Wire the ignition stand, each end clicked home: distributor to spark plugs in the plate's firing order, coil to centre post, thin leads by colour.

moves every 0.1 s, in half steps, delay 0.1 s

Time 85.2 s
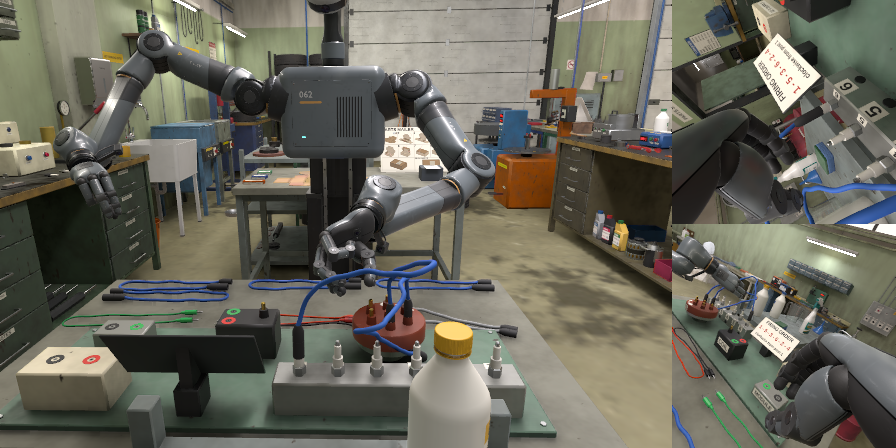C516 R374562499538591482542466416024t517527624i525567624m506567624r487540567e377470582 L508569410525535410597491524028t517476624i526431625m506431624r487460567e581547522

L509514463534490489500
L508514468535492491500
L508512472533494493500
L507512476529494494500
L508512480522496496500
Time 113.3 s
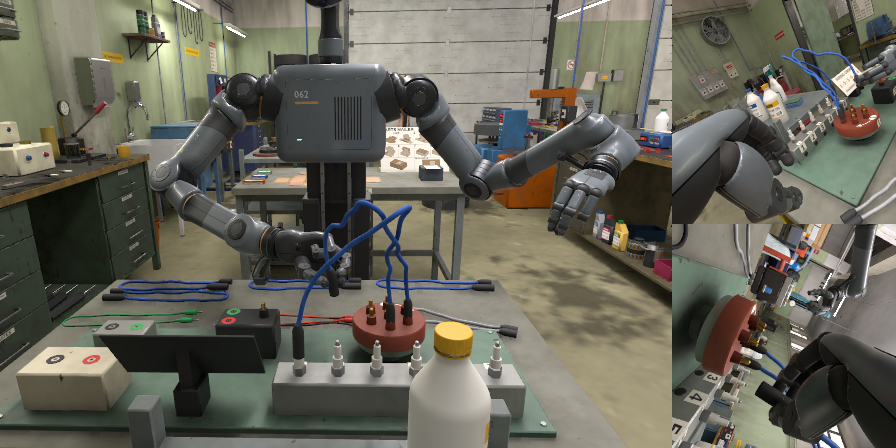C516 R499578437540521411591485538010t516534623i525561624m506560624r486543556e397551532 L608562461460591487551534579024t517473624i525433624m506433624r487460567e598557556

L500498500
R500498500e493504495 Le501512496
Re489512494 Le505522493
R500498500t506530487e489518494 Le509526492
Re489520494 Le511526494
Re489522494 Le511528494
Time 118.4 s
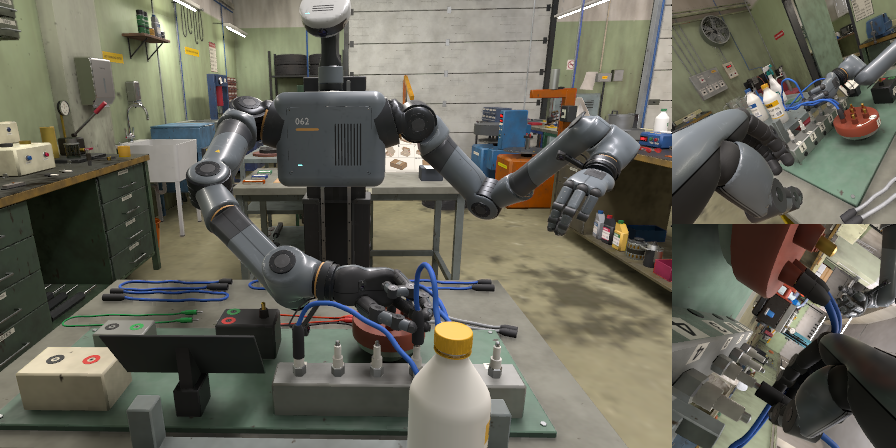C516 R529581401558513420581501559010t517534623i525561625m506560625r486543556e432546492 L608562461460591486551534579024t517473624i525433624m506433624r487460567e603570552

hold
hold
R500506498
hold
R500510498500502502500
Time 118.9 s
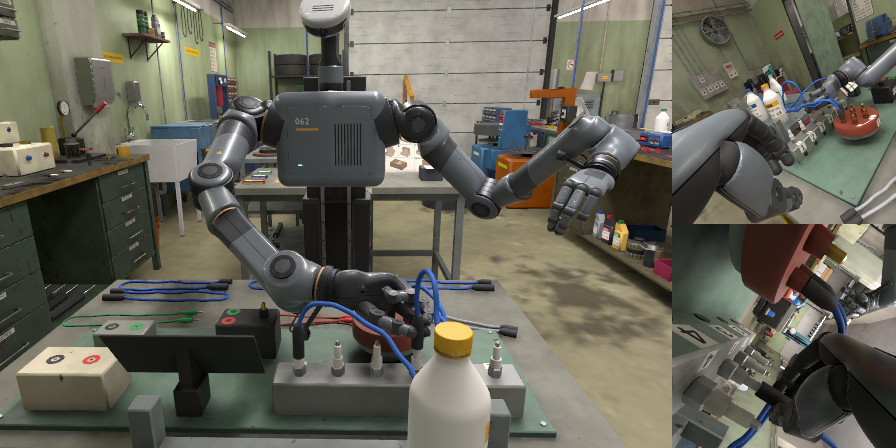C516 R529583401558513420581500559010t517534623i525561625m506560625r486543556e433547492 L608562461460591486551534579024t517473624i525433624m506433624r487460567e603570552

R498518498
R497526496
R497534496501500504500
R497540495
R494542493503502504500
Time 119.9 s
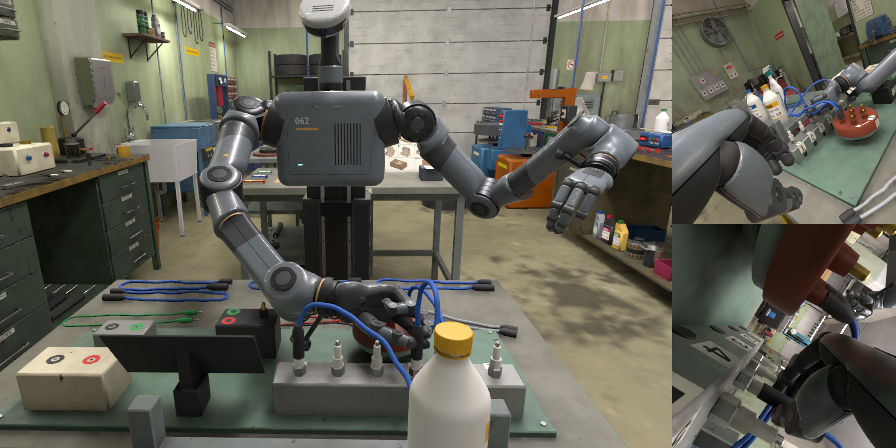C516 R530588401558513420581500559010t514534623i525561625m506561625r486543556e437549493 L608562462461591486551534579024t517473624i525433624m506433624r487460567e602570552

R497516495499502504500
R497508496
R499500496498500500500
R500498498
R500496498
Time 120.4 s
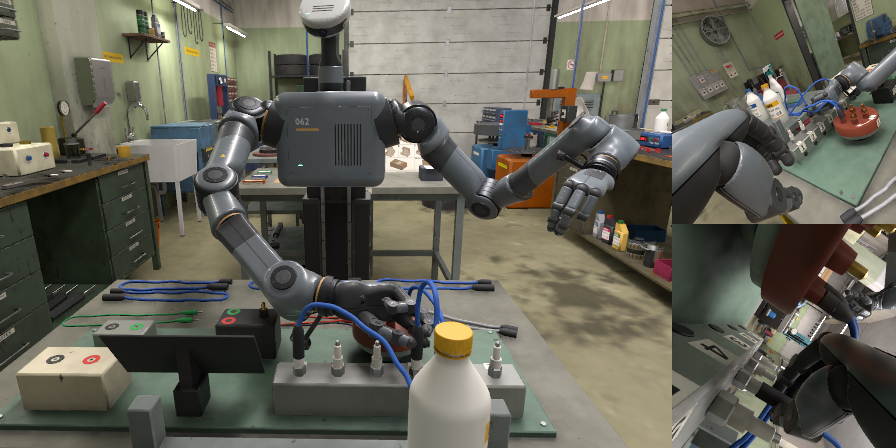C516 R530587401558513420581500559010t516534623i525561625m506561625r486543556e435549493 L608562461460591486551534579024t517473624i525433624m506433624r487460567e603570552

R500496498
hold
hold
R499504496t505531486i498481492m500483491r500500501
R497510496498502502500t503517494i499491496m500492496r500498504
R497506496t501500500i500501499m500502499r500496507
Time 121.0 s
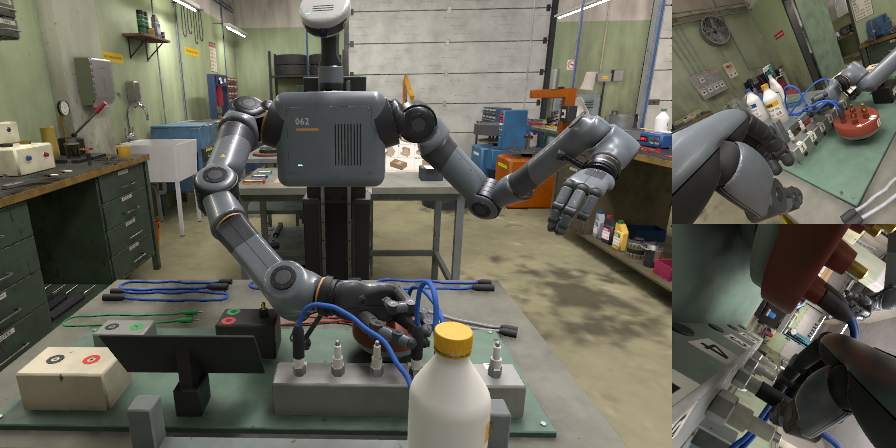C516 R530587401558513420581500559010t516534623i525561625m506561625r486543557e435549493 L608562461460591486551534579024t517473624i525433624m506433624r487460567e603570552

R498502498t501494501i501505500m500505500r500499507
R493496508498500500500t501493501i500505500m500505500r500500506
R483490518t501493500i500504499m500504500r500500504
R465478528t500497500i500502499m500504500
R448466533i500500499
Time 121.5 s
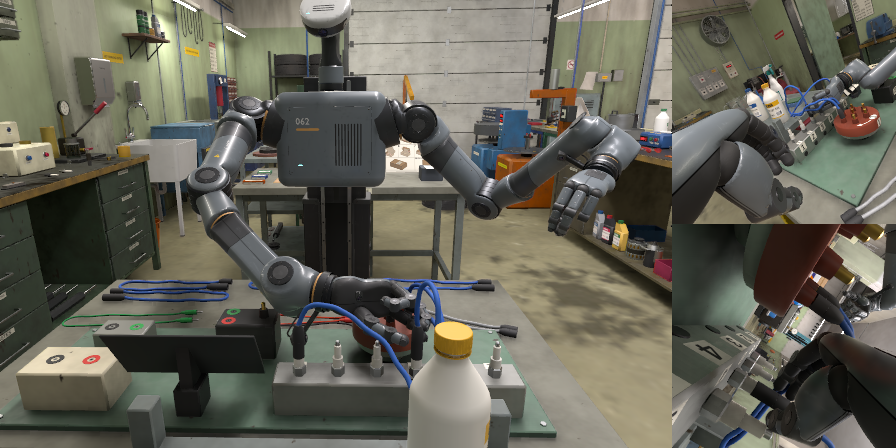C516 R527585403558513419581500558022t517527624i525567625m506566624r487540566e431549494 L608562461460591487551534579024t517473624i525433624m506433624r487460567e603570552

R438460535i500499500
R441460531t500501500
R463474520m500499500
hold
Rm500498500
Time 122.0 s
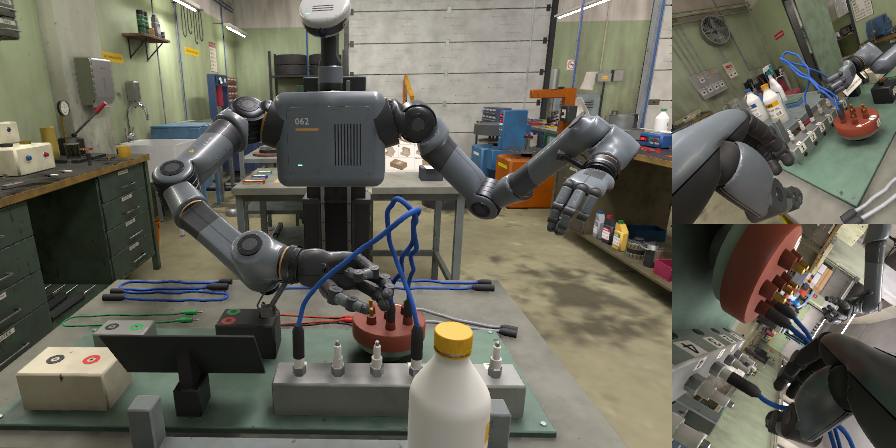C516 R514577410557513419582501558023t517527624i525566624m506568625r487540566e411546499 L608562461460591486551534579024t517473624i525433624m506433624r487460567e603570552

hold
hold
hold
hold
R498500500
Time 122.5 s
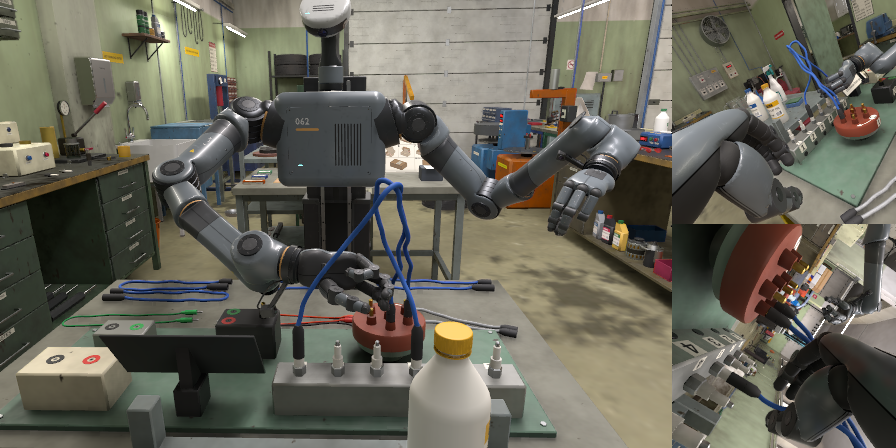C516 R515577410558513419581501558022t517527624i525566624m506566625r487540566e411546499 L608562461460591486551534579024t517473624i525433624m506433624r487460567e603570552

hold
hold
hold
hold
hold
R482490512502494502500t500499500i500501500m500501500
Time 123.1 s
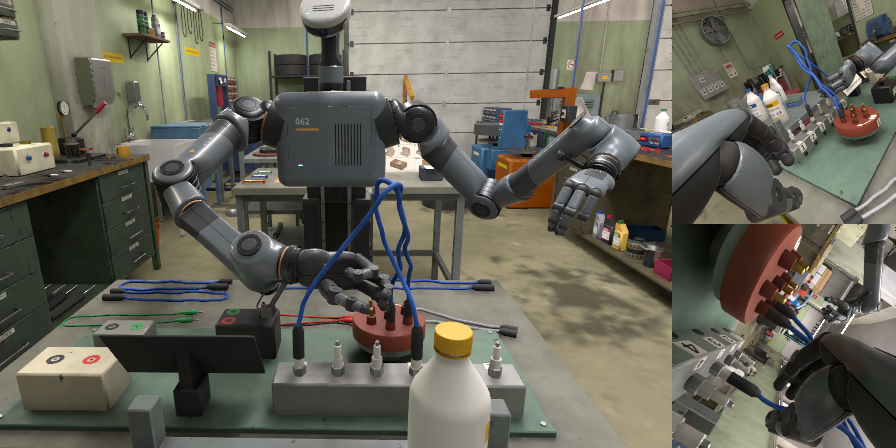C516 R514577410558513419581501558022t517527624i525566624m506566625r487540566e411546499 L608562461460591486551534579024t517473624i525433624m506433624r487460567e603570552

R462482524502488502500e460460502
R443484528505478503500e459444498
R430490525509470504500
R414496520512468508500
R405502516512468510500
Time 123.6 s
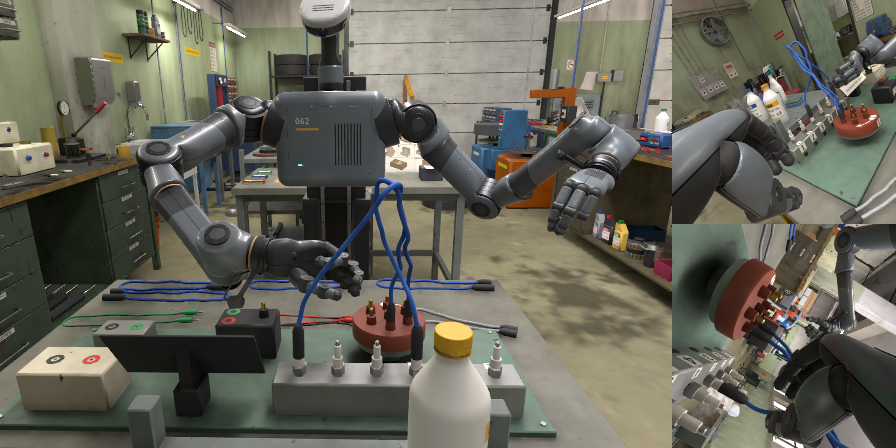C516 R501575417570519431570500571024t517527624i525567624m506567625r487540566e403536499 L608562461460591486551534579024t517473624i525433624m506433624r487460567e603570552

R399506515510470510500
R397510515511474512500
R398514521511476514500
R399514527511478514500
R403514535512482516500e483476506
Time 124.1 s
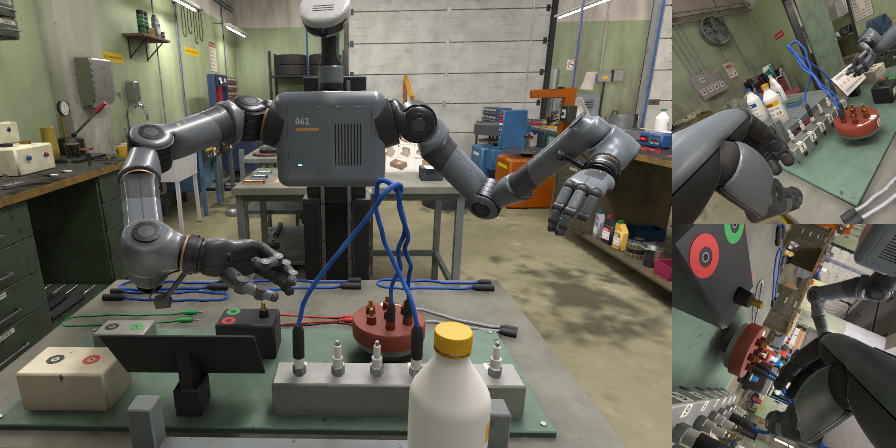C516 R474578422582533453551498586024t517527624i525567624m506567625r487540566e398527499 L608562461460591486551534579024t517473624i525433624m506433624r487460567e603570552

R406512538512484518500e480474510
R407512544512484518500e479476515
R410514549510486518500e473478520
R413514551510488518500e472476524
R413514555510488518500e473476526
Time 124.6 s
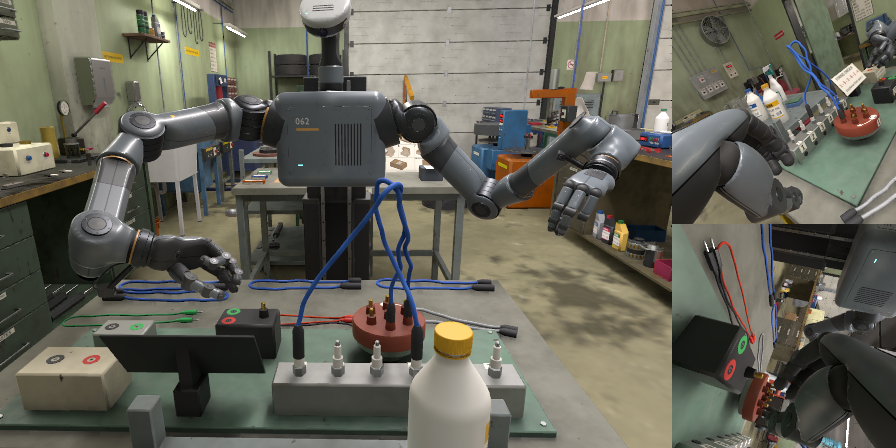C516 R449581434580550468539496592024t517527624i525567624m506567625r487540566e392521504 L608562461460591486551534579024t517473624i525433624m506433624r487460567e603570552

R416512556508488519500e472476524
R416512558508488519500e475472528
R419514562508490521500e474476532
R421514561508490521500e472480534
R421512563508492521500e476476534
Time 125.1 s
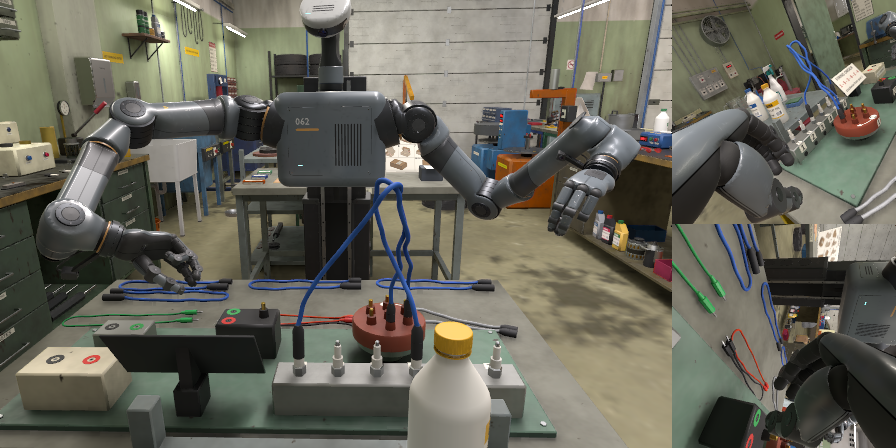C516 R426585451573566479531495595024t517527624i525567624m506567625r487540566e384514512 L608562461460591487551534579024t517473624i525433624m506433624r487460567e603570552

R422512565506492521500
R424512565506492521500
R424514565506492521500
R424514567506494521500
R426514568506494521500
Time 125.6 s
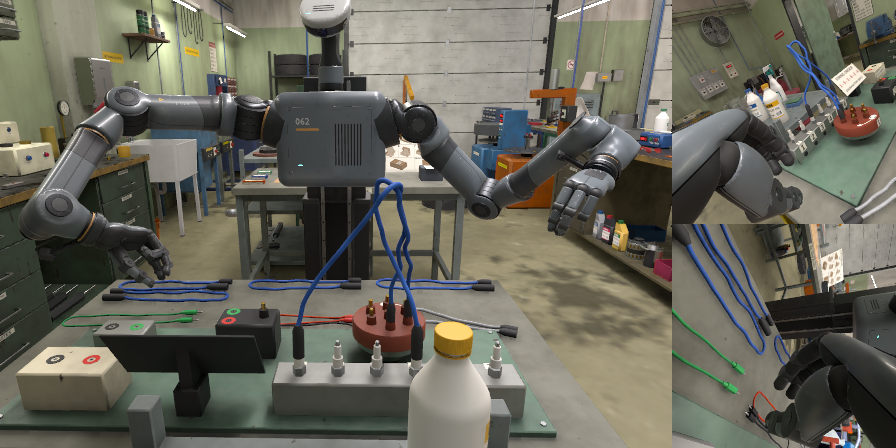C516 R404589469560579488526495596024t517527624i525567624m506567625r487540566e378508522 L608562461460591486551534579024t517473624i525433624m506433624r487460567e603570552

R426514567506492521500
R426514567505492523500
R428516568506492527500
R430518566507492531500e493476534
R433520563505492534500
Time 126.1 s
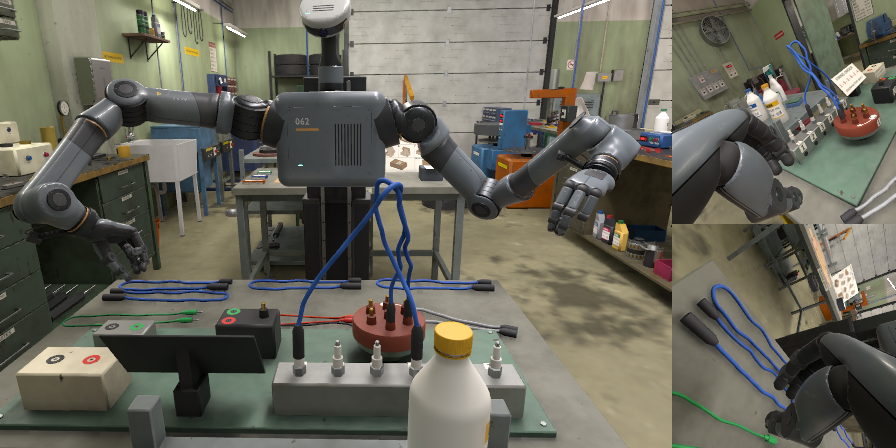C516 R384593488541591496520495598024t517527624i525567624m506567625r487540566e373503534 L608562461460591486551534579024t517473624i525433624m506433624r487460567e603570552

R438522556505492536500
R449524549505494536500
R458522542503494536500
R466524534503492536500
R477524525503492534500
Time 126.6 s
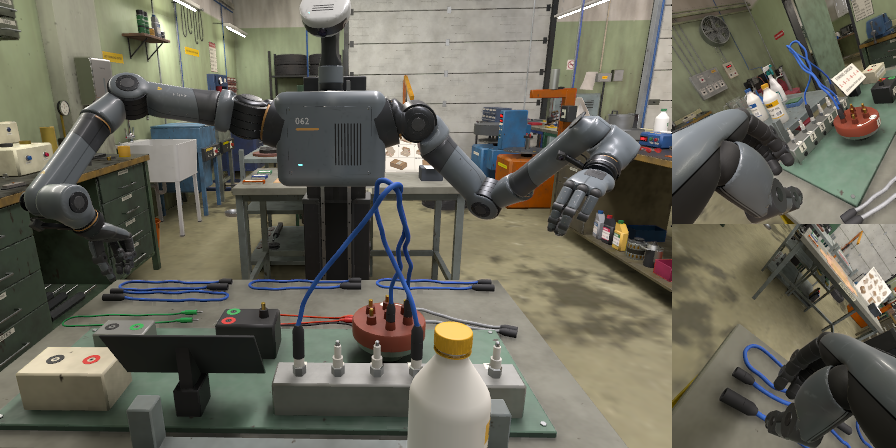C516 R368600502510600501515498599024t517527624i525567624m506567625r487540566e372499542 L608562461460591486551534579024t517473624i525433624m506433624r487460567e602570552

R485524515501494524500
R489522508499496516500
hold
R500504502
hold
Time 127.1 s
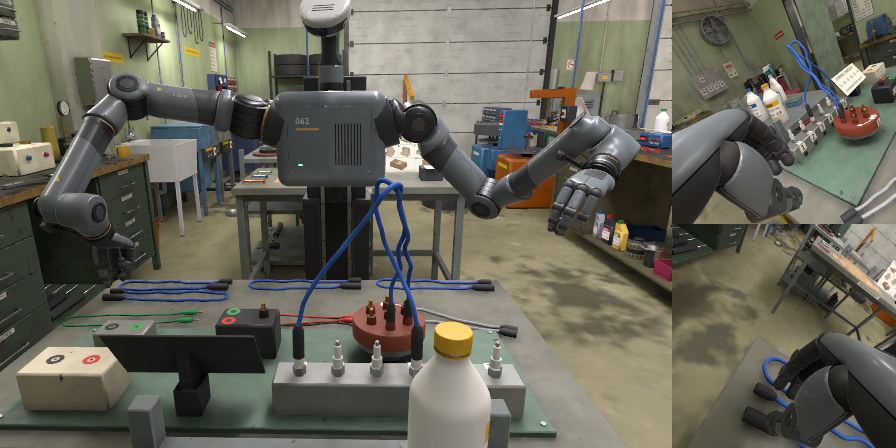C516 R364605505493600502510499599024t517527624i525567624m506567625r487540566e372499542 L608562461460591486551534579024t517473624i525433624m506433624r487460567e602570552

R500500500
R498500502502500500500
R501508522515500501500
R501516545525500503500
R499520553531498504500e500524482
R498520551531498502500e500528482
R499524533518498500500
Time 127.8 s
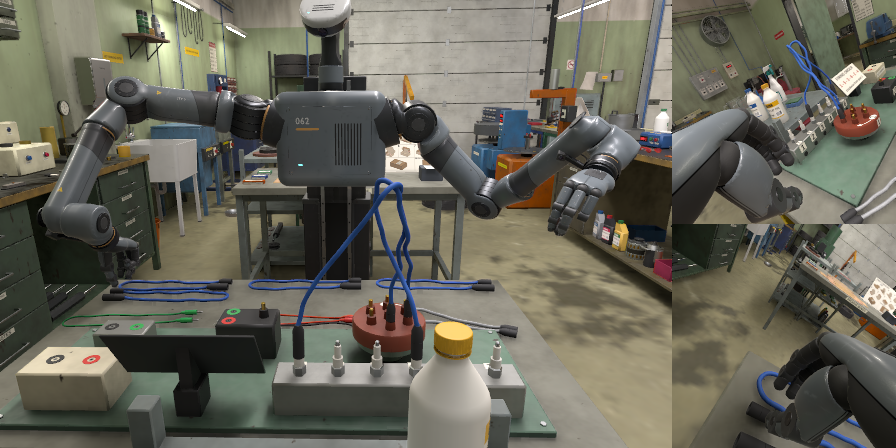C516 R364607513491598517510484598024t517527624i525567624m506567625r487540566e372502538 L608562461460591486551534579024t517473624i525433624m506433624r487460567e602570552

R500528510506500501500
R500526502
R500520500
Rt499495501
R498502492
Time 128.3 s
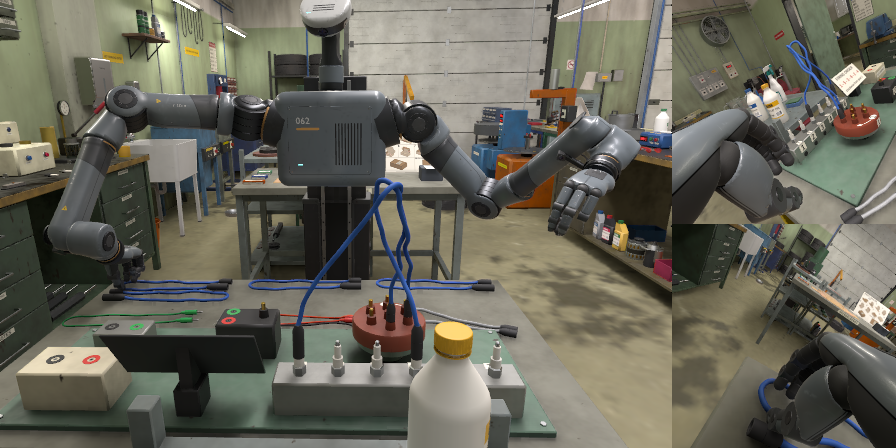C516 R364613518491596526510475596020t518530623i525567624m506567625r487540566e373507535 L608562461460591486551534579024t517473624i525433624m506433624r487460567e602570552

R497502474t499493501
R497500456t499493501
R497486466t499493501
R498470482498498500500t499494501
R501466473486498501500t500499500
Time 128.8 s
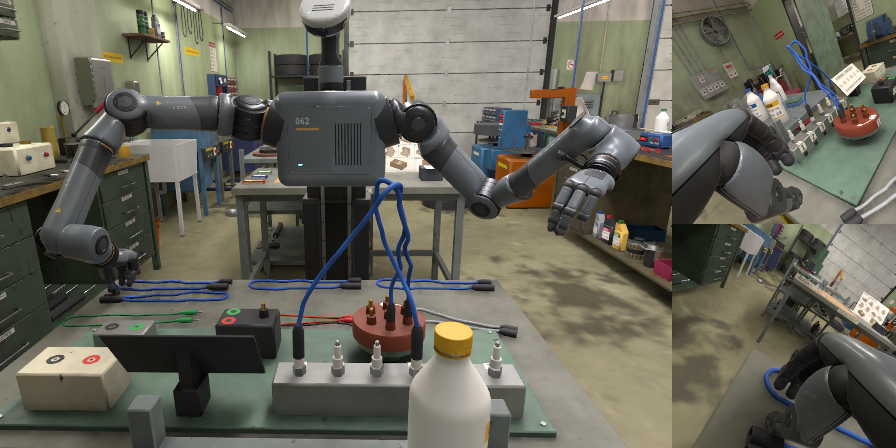C516 R363612512491596525510475596025t517525624i525567624m506567625r487540566e374508531 L608562461460591487551534579024t517473624i525433624m506433624r487460567e602570552

R503472456473500499500t500502500
R503476446469500500500t501503500
R503478446471500500500
R500486463482500500500
Rt500501500
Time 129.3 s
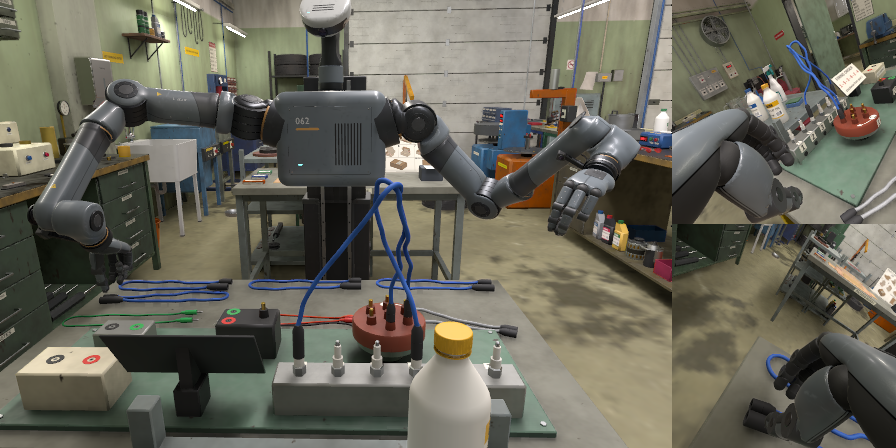C516 R364605500490599505509496600025t517526624i525567624m506567625r487540566e373503537 L608562461460591486551534579024t517473624i525433624m506433624r487460567e602570552

hold
hold
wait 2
R502500502
hold
hold
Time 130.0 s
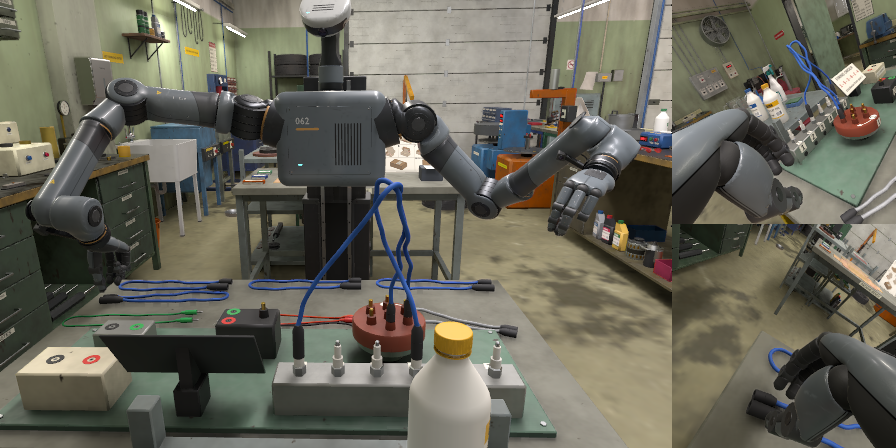C516 R364604498490600502509499600024t517526624i525567624m506567625r487540566e373502537 L608562461460591486551534579024t517473624i525433624m506433624r487460567e602570552

hold
R501522514500484498500
R501542526499472494500
R501544522499478496500
R497534507500492498500
R498526500
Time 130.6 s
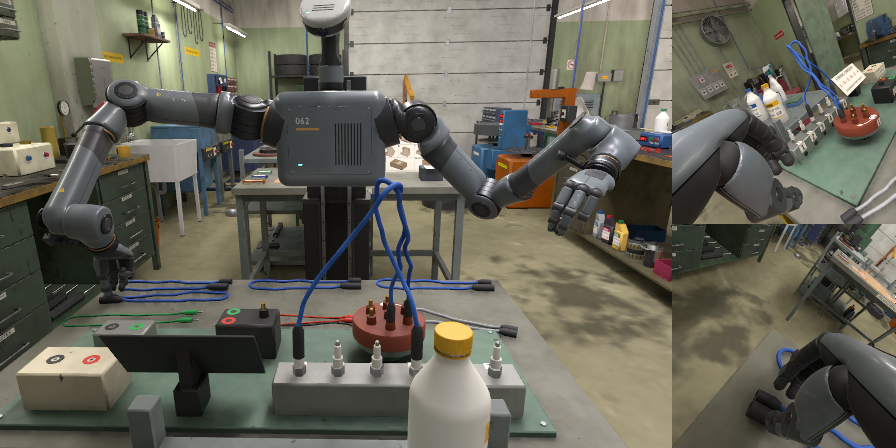C516 R364611502493600500496499600024t517526624i525567624m506567625r487540566e372503538 L608562461460591486551534579024t517473624i525433624m506433624r487460567e602570552

R499528504
hold
hold
Rt499507499
R495510507t500509499
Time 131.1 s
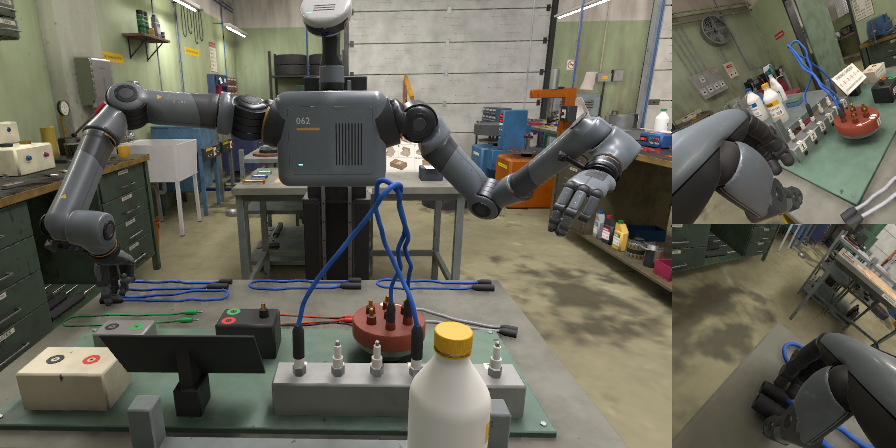C516 R365614501493600499495500600031t517520624i525568624m506567625r487540566e372505536 L608562461460591486551534579024t517473624i525433624m506433624r487460567e602570552

Rt500509499 L498498498
R498508502t501508499 L498498500
R496508503t501509498i500498500m500499500 L498498500
R495506507t502519495i499492498m500494498r500501498
R494504509t504531490i499486496m500488496r500500497
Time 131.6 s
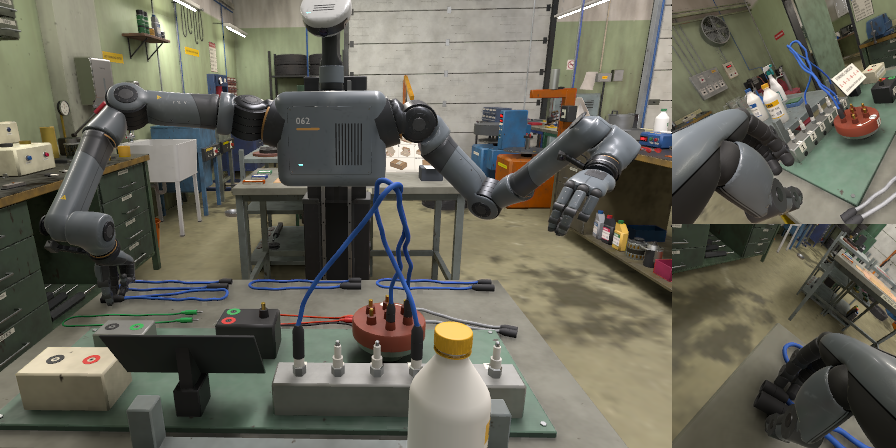C516 R364614501493600500495500600026t516524624i525568624m506566624r487540566e372505536 L608562461460591486551534579024t517473624i525433624m506433624r487460567e602570552

R494502509t505537486i499482495m500485494
R497502507r500500497
R499504504t506536485i498482494m500485493r500500497
R499506504i498481494
R498506502t507536485m500484494r500500497
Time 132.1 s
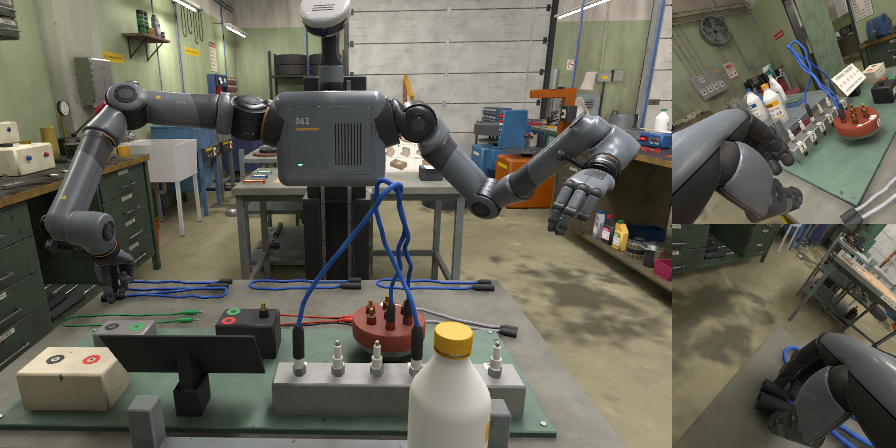C516 R364614503493600500495499600022t514527623i525567625m506564623r487540562e372505537 L608562461460591486551534579024t517473624i525433624m506433624r487460567e603570552

hold
hold
Rt507537485i498480494m500484493r500501498
hold
hold
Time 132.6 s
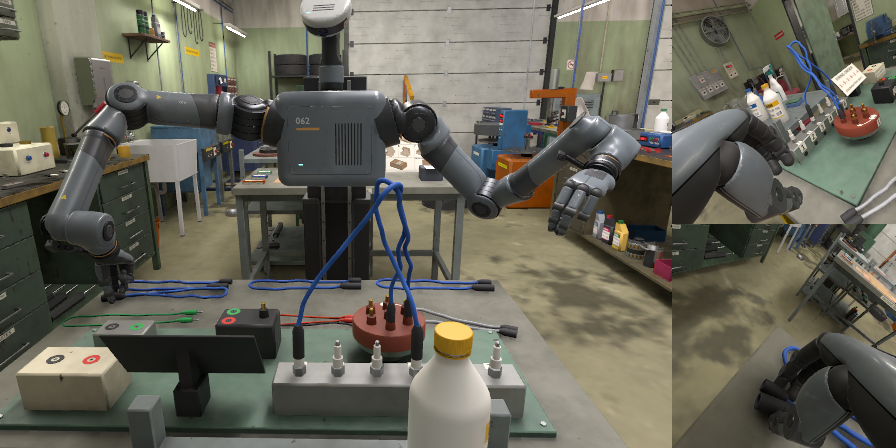C516 R364614503493600501495499600022t513527623i525567625m506563624r487540559e372505537 L608562461460591486551534579024t517473624i525433624m506433624r487460567e602570552

Rm500483493r500501499
R498504502i498480493r500501499
R498494502r500501499
R500480500t508538484r500501499
R500458500i498479493
R500446500
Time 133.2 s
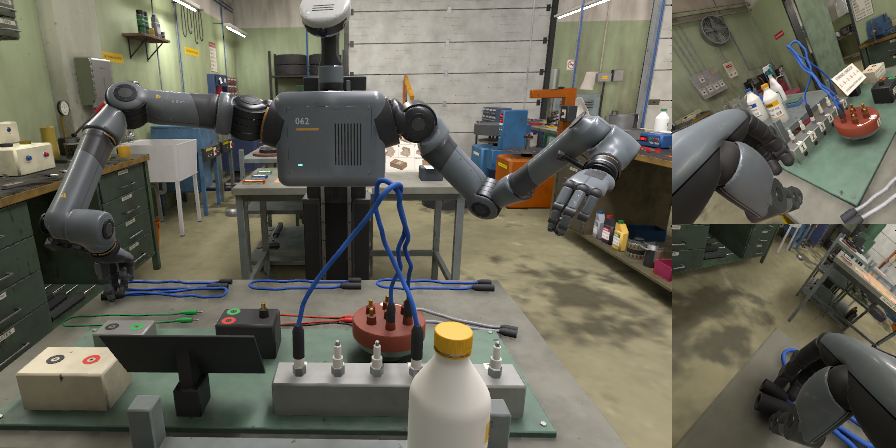C516 R364613503493600501495499600022t513527623i525567625m506564625r486542557e372504538 L608562461460591487551534579024t517473624i525433624m506433624r487460567e603570552

R500462500
R500486500
hold
hold
hold
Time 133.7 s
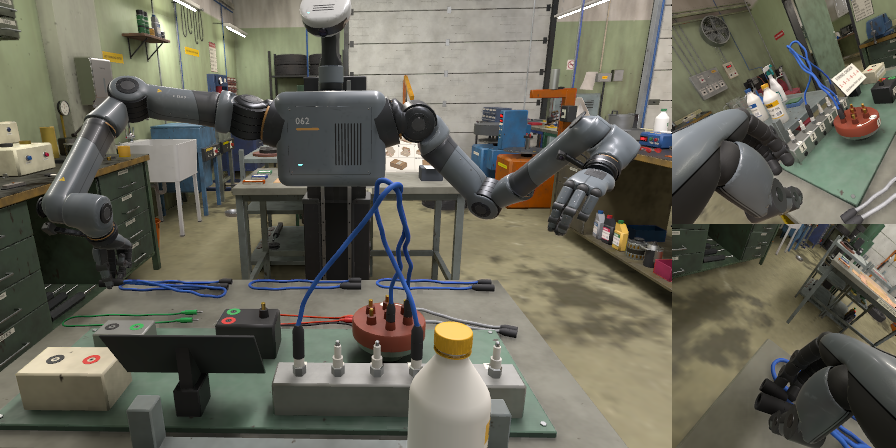C516 R364605503493600500495499600022t513527623i525567625m506564625r486543556e372501542 L608562461460591486551534579024t517473624i525433624m506433624r487460567e603570552

hold
hold
hold
hold
hold
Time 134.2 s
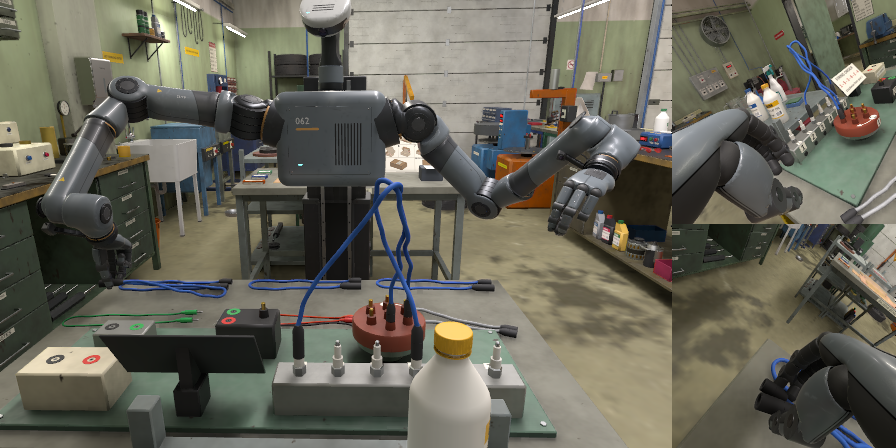C516 R364605503493600500495499600022t513527623i525567625m506564625r486543556e372501542 L608562461460591486551534579024t517473624i525433624m506433624r487460567e603570552

hold
hold
hold
hold
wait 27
R515472501504502497500
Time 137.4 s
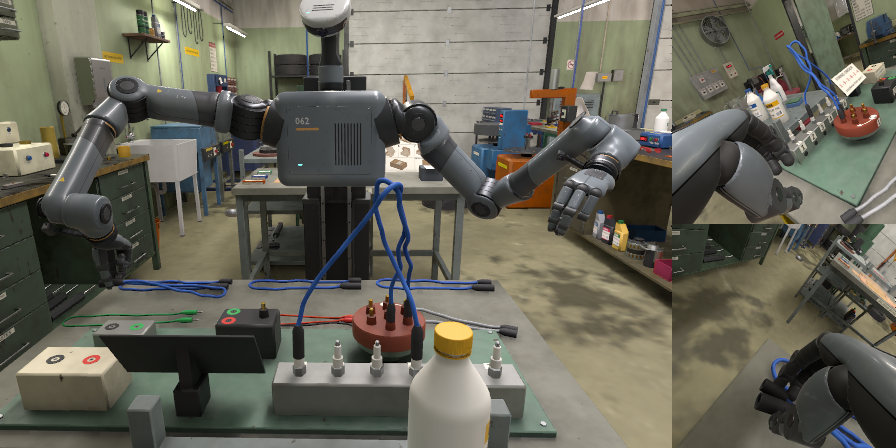C516 R364605503493600500495499600022t513527623i525567625m506564625r486543556e372501542 L608562461460591486551534579024t517473624i525433624m506433624r487460567e603570552

R533446501509504494500
R555432501512508489500m500482491
R574434501513512485500e504482501
R584438503513512485500
R588442502511512483500
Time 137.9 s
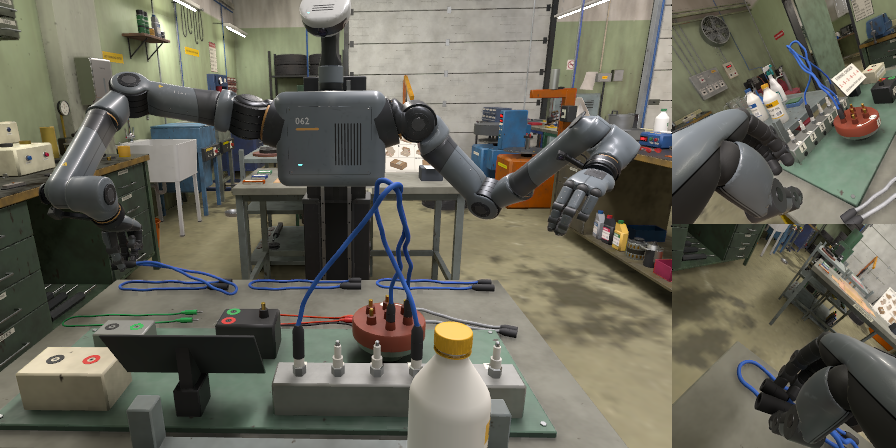C516 R375592504500600508501492600022t513527623i525567625m506564625r486543556e372497544 L608562461460591486551534579024t517473624i525433624m506433624r487460567e603570552

R591446504509514484500
R593448505505514485500
R593450503503514483500
R594454501503516483500
R597458494500520482500
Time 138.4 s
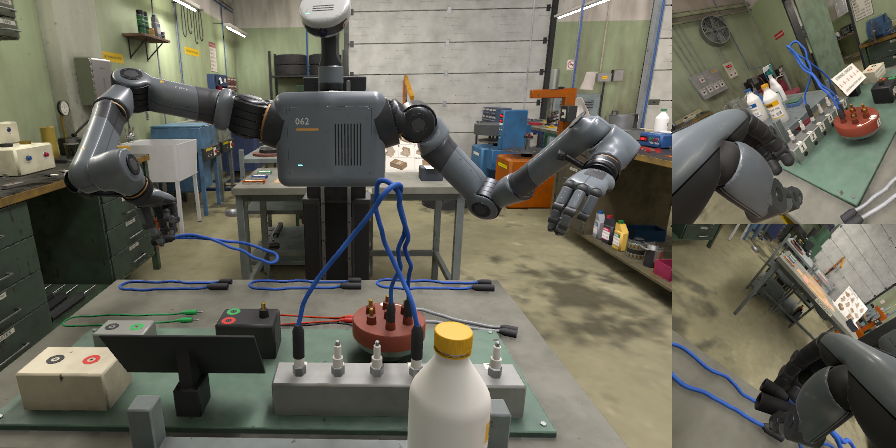C516 R400577504515598513511485598022t513527623i525567625m506564625r486543556e372495546 L608562461460591486551534579024t517473624i525433624m506433624r487460567e603570552

R598462490498522482500
R597466486496524480500
R600470481494524479500
R599476477494526479500
R598480471492530479500e504492489
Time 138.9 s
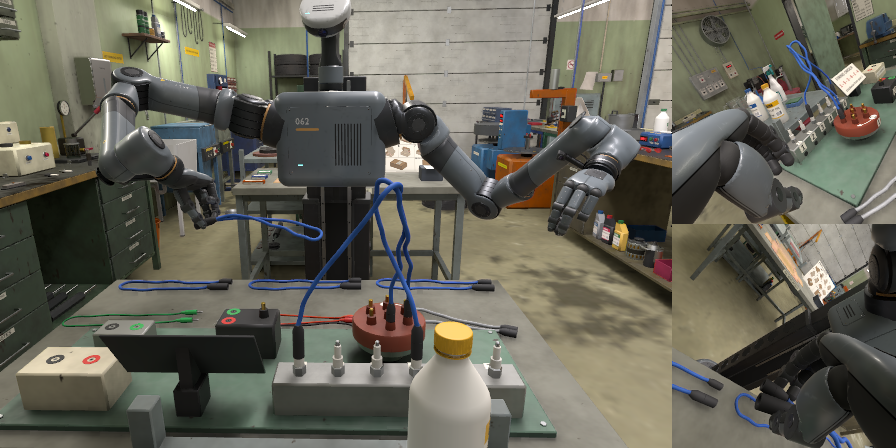C516 R427567501532595506528485595022t513527623i525567625m506564625r486543556e372495545 L608562461460591486551534579024t517473624i525433624m506433624r487460567e603570552

R595486466490532480500e503494487
R593490464488532480500
R588496463486532482500
R584500460486532482500
R581504457486532482500
